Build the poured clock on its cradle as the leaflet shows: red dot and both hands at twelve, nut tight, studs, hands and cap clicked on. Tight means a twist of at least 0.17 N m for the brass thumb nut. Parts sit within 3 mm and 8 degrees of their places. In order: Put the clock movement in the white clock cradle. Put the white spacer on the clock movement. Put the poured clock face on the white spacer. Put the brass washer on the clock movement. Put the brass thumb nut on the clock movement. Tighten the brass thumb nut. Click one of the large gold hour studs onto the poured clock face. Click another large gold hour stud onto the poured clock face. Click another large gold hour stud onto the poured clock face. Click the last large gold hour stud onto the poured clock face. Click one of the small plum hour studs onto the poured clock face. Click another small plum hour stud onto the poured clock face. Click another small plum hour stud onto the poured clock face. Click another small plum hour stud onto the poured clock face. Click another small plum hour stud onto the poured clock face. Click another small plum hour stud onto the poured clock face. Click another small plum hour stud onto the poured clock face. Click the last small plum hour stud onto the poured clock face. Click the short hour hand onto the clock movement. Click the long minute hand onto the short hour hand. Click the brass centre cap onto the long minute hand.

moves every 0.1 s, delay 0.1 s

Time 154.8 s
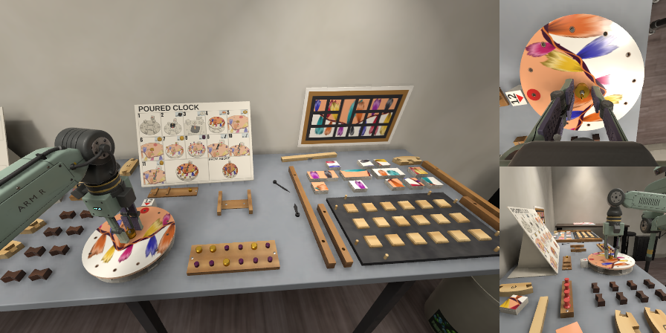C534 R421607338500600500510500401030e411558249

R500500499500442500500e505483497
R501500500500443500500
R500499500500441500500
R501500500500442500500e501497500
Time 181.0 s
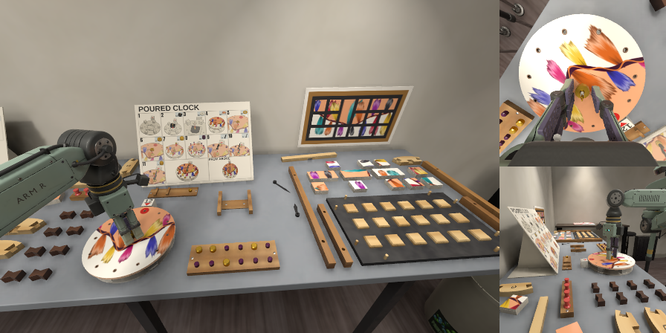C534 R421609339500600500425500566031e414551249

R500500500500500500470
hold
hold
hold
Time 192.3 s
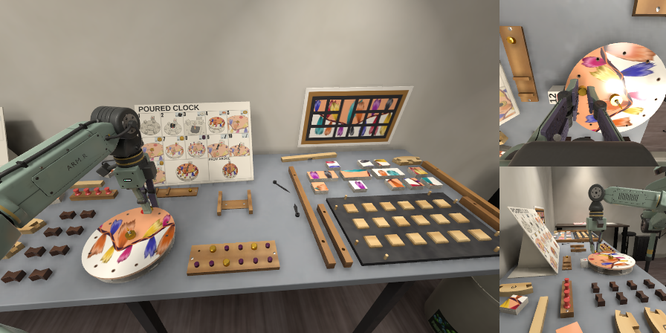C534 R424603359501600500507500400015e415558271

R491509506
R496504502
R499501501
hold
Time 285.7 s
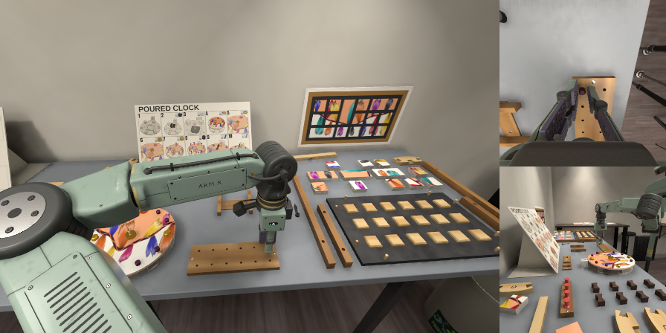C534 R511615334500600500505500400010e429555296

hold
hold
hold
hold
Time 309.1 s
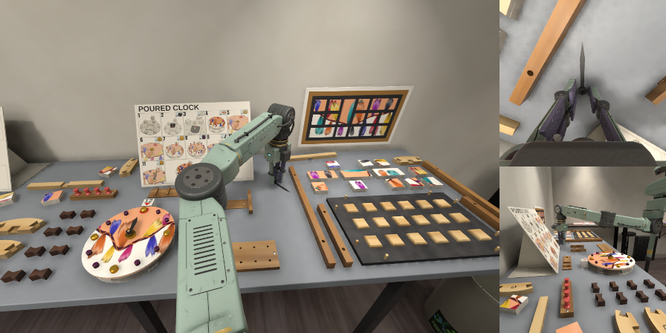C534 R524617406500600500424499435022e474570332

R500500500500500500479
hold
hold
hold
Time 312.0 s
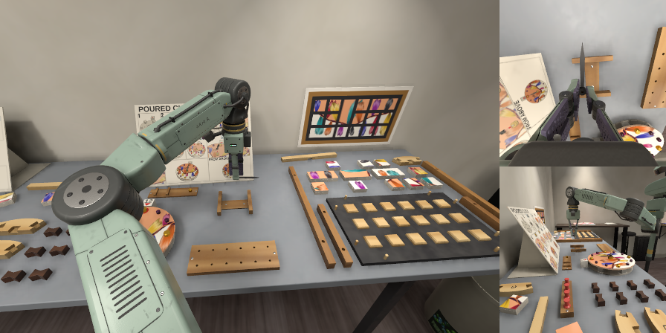C534 R486594381500600501505501400011e437557307

R471500481500480500500
R471500481499480500500
R472500482499481500500
R472500482499481500500
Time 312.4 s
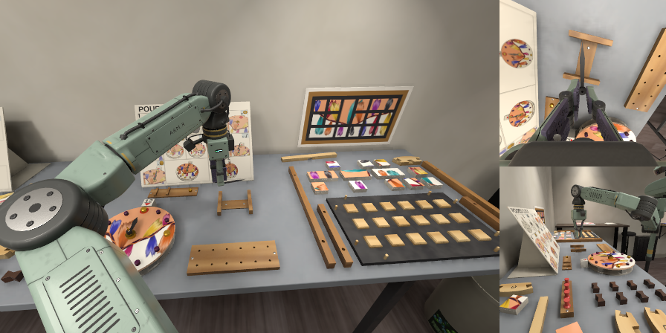C534 R474594373500600500534500406011e429556297

R472500481500480500500e484496474
R472500481500480500500e485495473
R472499481500480500500e487495474
R472500482499480500500
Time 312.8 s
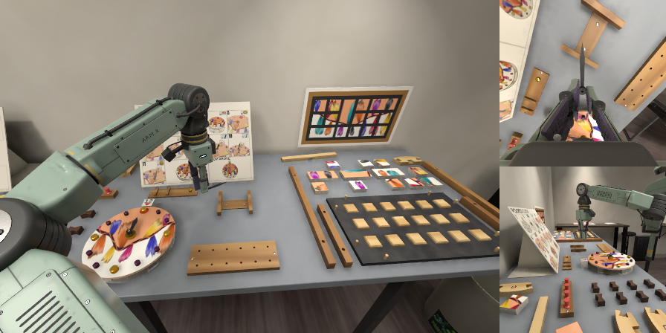C534 R462594365500600501559501419011e422555286

R471500482499480500500
R471500481500481500500
R471500481500480500500
R472500481500480500500e492496473
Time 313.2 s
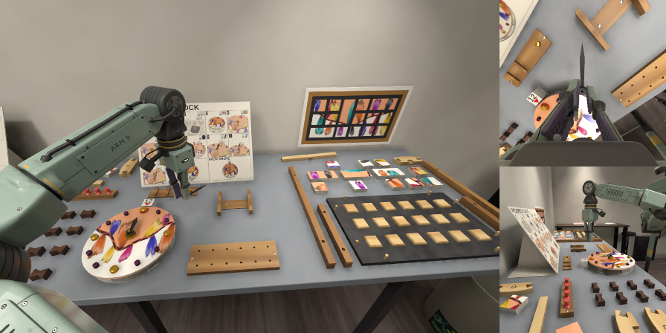C534 R450594358500600501579500439011e417555275

R472500481499480500500e493495473
R472500481499481500500e494497475
R471500481500480500500e494499475
R471500481500480500500e495499475
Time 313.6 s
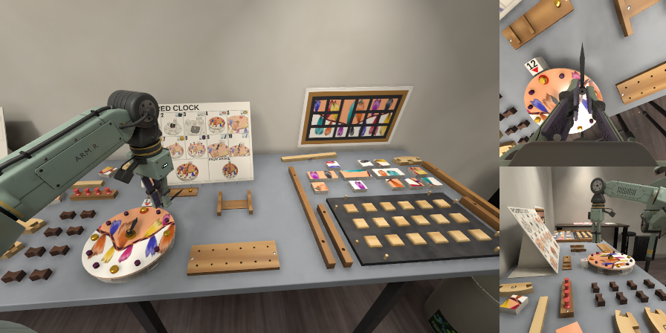C534 R438594350500600500594500465011e414554264

R472499482500481500500e497497477
R472500482499480500500
R473501482499481501500
R478506485500485501500
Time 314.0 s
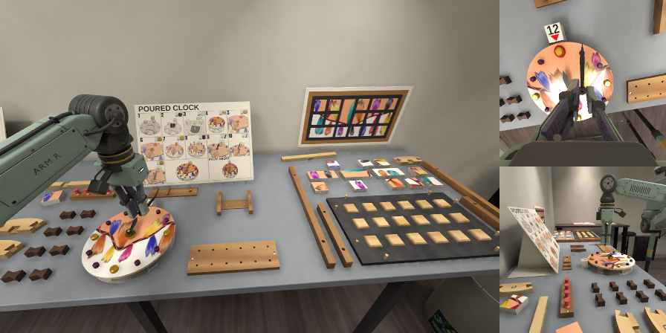C534 R427594342500600500600500493011e413553255

R484511489500489500500
R492510495500494500500
R497505499
hold
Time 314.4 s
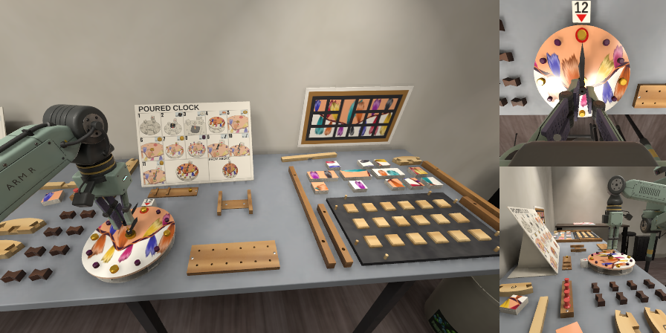C534 R421597339500600500600500506011e412555251

hold
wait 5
R500505500
R500510500
R500513500e499503498
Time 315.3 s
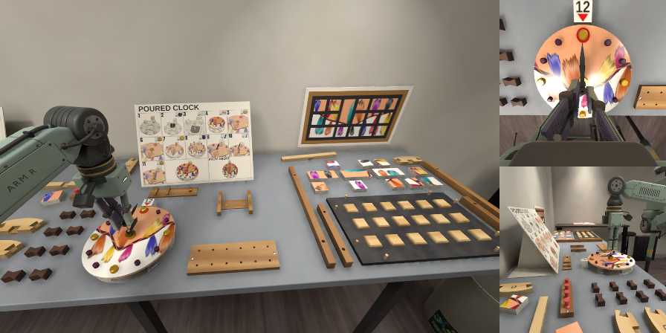C534 R421598339500600500600500506011e412556251

R500511500
hold
R500508500
hold
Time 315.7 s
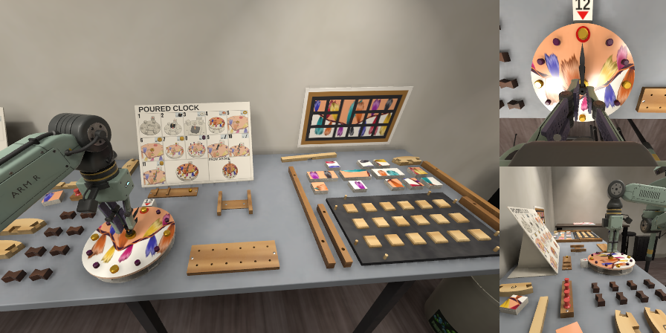C534 R421600339499600500600501506011e412556251

hold
R500505500
R500502500
R500501499
hold
R500501499
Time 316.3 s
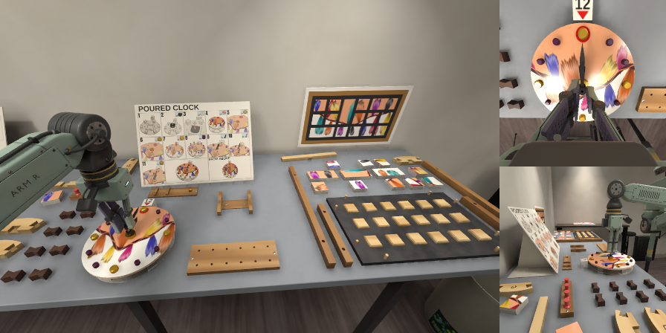C534 R421600338500600500600500506011e412556250

hold
R500501500
R500502500
R500503500
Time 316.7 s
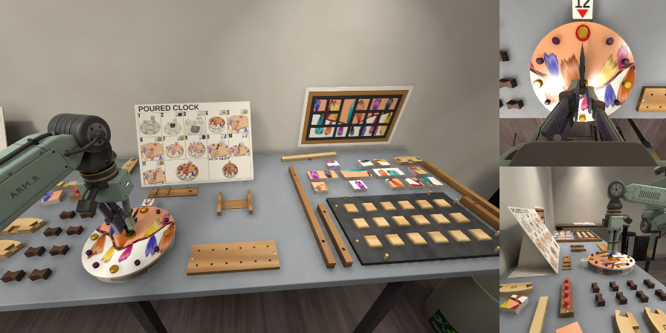C534 R421601338500600500600500506011e412556250

R500503500
R500502500
hold
hold
R500503500
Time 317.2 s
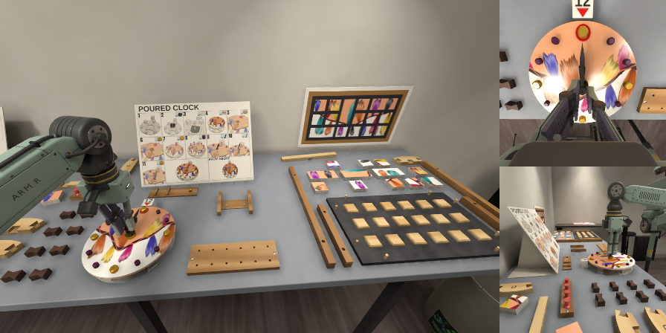C534 R421602338500600500600500506011e412557250

R500506500
R500507500
R500510500
hold
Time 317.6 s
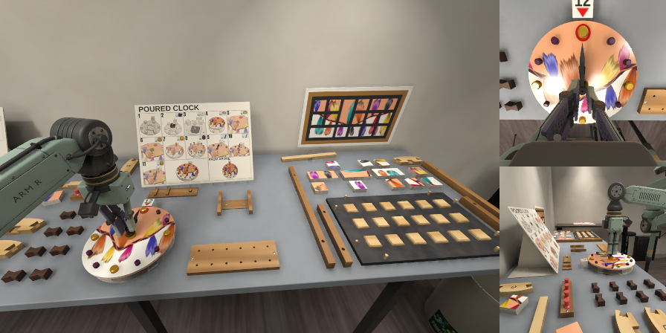C534 R421603339499600501600501506011e411558250

hold
R500506500
R500503500
R500500500
R500498500
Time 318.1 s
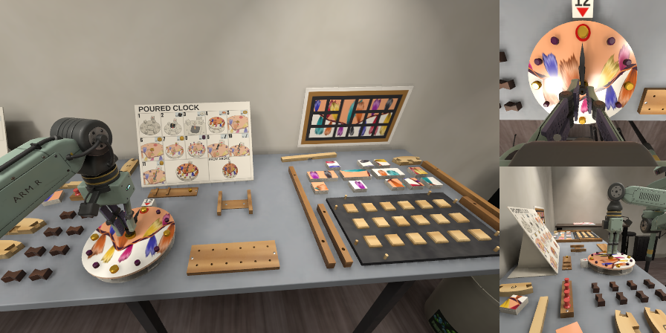C534 R421602339500600500600500506011e411558250

R500497500
hold
hold
hold
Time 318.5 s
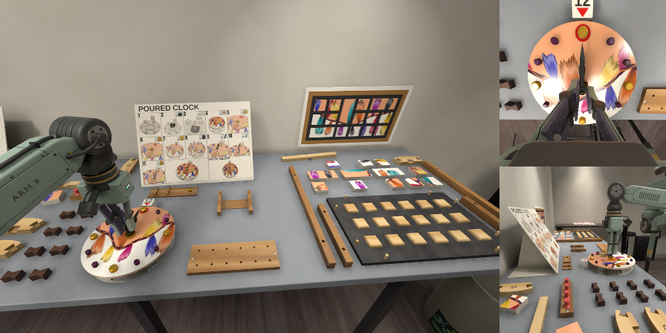C534 R421602338500600500600500506011e411557250

hold
R500500500
R500502500500499500513
hold
R500501500500500500500
R500500500
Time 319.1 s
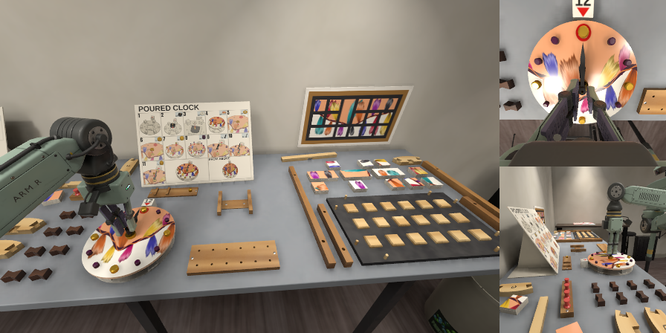C534 R421602338500600500600500507020e411558250

hold
hold
R502489504500499500496e503490504
R505479512500498500500
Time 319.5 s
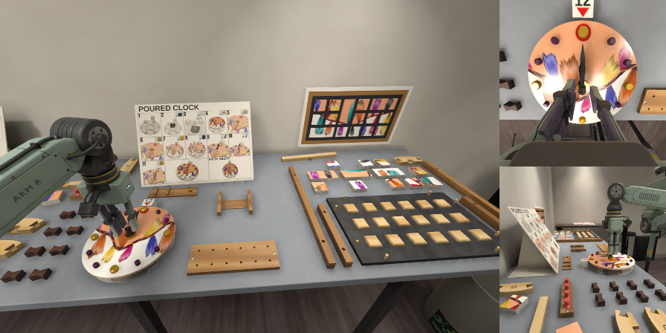C534 R421602339500600500600500507024e412557251

R513482528500495500500
R520494544500492500500
R524500552500491500500e513493552
R525500553500490501500e517493552
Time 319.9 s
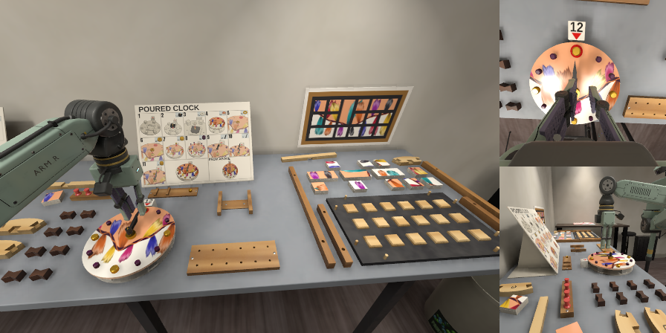C534 R427597352500600500599500515021e416553267

R525500552501490501500e519496552
R524500552501490500500e522499551
R523501553501490500500e526500551
R523502552501491501500e529502549
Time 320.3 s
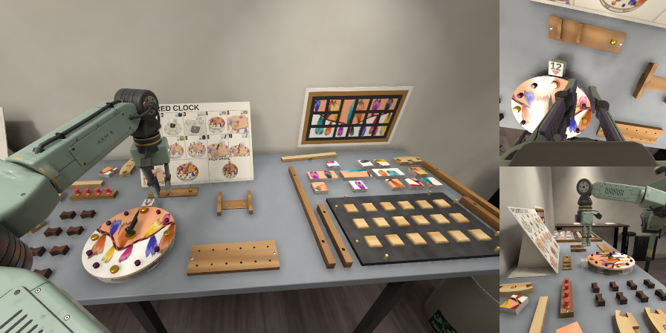C534 R436596371500600499596500527021e422552284

R522508548501492501500e528507544
R518517541501493501500e524512536
R510525524501495500500e511514520
R503526509e500511505
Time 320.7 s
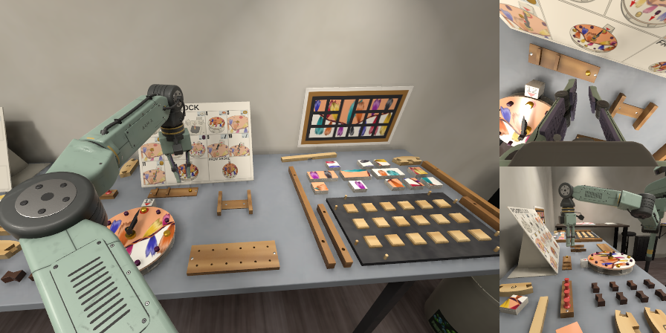C534 R445600390500600499592500539021e434555303

R499518501
hold
R500502499
hold
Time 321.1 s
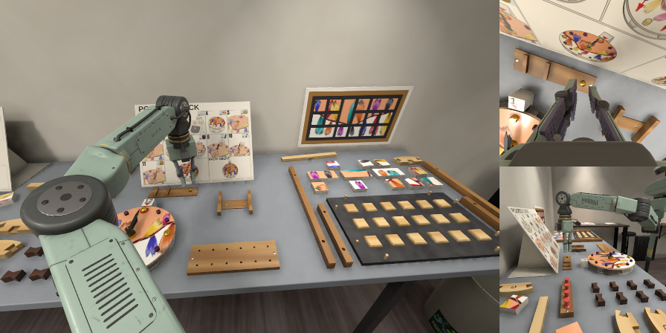C534 R446607393500600500592500540020e434558304

hold
hold
hold
R500511501
R501521501
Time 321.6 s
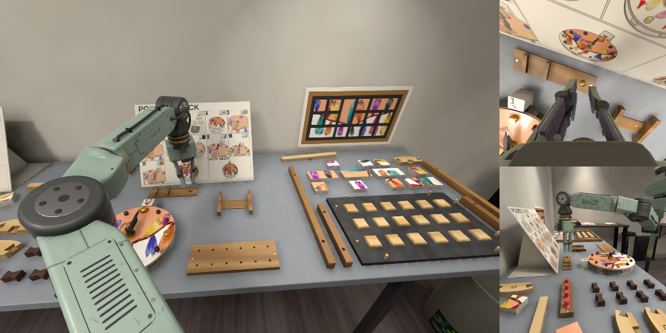C534 R446607393500600500592500540020e434558304

R500524501
R500517500
R500509499
R500503500
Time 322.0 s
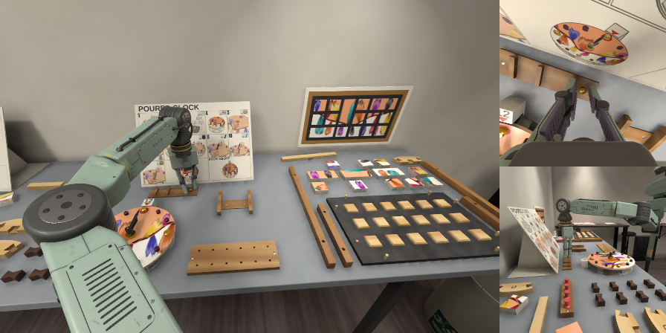C534 R446615393500600500592500540021e432562304

hold
R500500500500500500480
hold
hold
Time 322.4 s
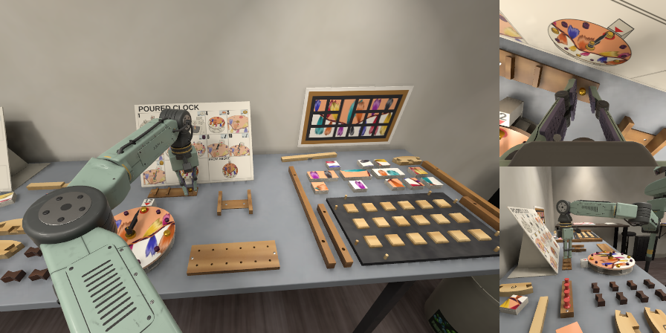C534 R446616393500600500592500540019e432562304

hold
hold
hold
hold
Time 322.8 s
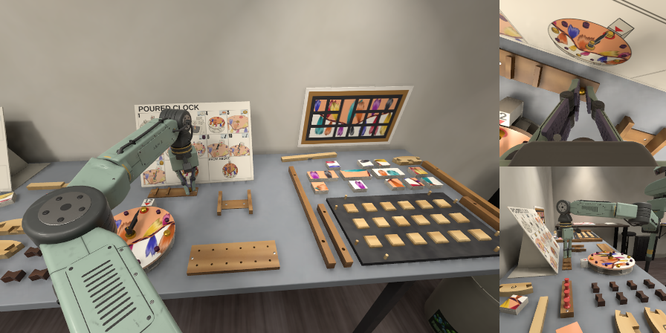C534 R446616393500600500592500540009e432562304

hold
hold
hold
R500487500
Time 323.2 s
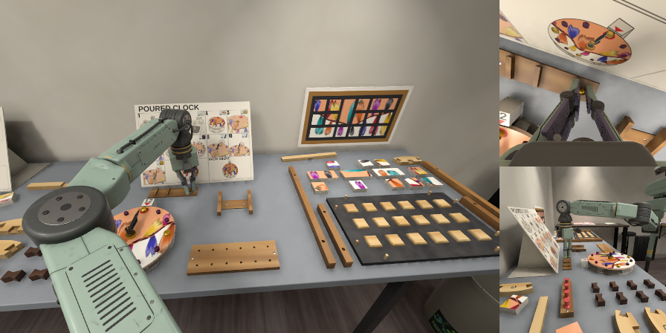C534 R446616393500600500592500540009e432562304

R500472500e505485500
R500456500e509477501
R499452496e509476499
R492461482
